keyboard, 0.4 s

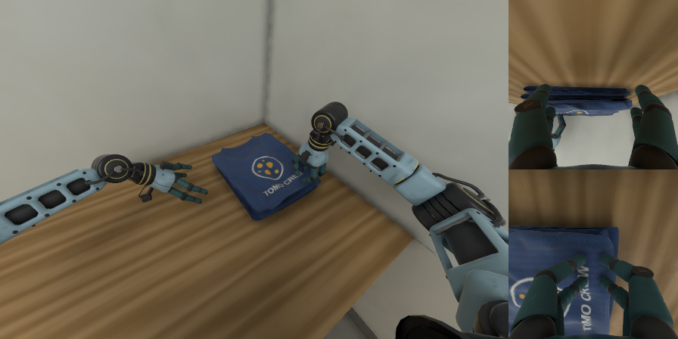R 175 452 424, -6 100 8, 57 10 -82, 17, tips 18 -17 131, 19 17 131, -19 17 131, -19 -17 131. L -202 456 387, 59 70 39, -56 1 83, 112, tips 19 66 131, 19 -66 131, -19 -66 131, -19 66 131. Base. Camera 527, 0 71 70, 100 0 0

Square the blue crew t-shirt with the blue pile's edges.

R> f10
